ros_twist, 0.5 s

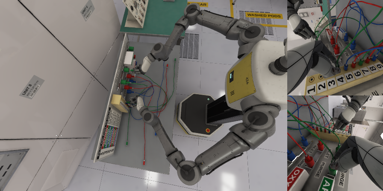R 750 -68 1039, 86 1 -50, 0 100 1, 1, tips 16 37 135, 17 61 137, 7 49 68, -11 47 60. L 749 159 973, 87 0 -50, 0 100 0, 2, tips 16 -37 134, 19 -61 136, 7 -49 68, -11 -46 60. Base. Camera 546 369 1877, 12 -29 -95, -98 -16 -7

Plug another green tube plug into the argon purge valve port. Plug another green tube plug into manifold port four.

right_twist: {linear: {x: 0.019, y: -0.001, z: 0.002}, angular: {x: 0.00, y: 0.00, z: 0.00}}
right_gripper: {position: 0.000}
right_thumb: {thumb_x: 0.002, thumb_y: 0.005, thumb_z: -0.003}
right_index: {index_x: 0.002, index_y: -0.003, index_z: -0.002}
right_middle: {middle_x: 0.000, middle_y: 0.000, middle_z: 0.000}
right_ring: {ring_x: 0.000, ring_y: 0.000, ring_z: 0.000}
left_twist: {linear: {x: 0.020, y: 0.003, z: -0.001}, angular: {x: 0.00, y: 0.00, z: 0.00}}
left_gripper: {position: 0.000}
left_thumb: {thumb_x: 0.000, thumb_y: 0.000, thumb_z: 0.000}
left_index: {index_x: 0.000, index_y: 0.000, index_z: 0.000}
left_middle: {middle_x: 0.000, middle_y: 0.000, middle_z: 0.000}
left_ring: {ring_x: 0.000, ring_y: 0.000, ring_z: 0.000}
cmd_vel: {linear: {x: -0.001, y: 0.000}, angular: {z: 0.000}}
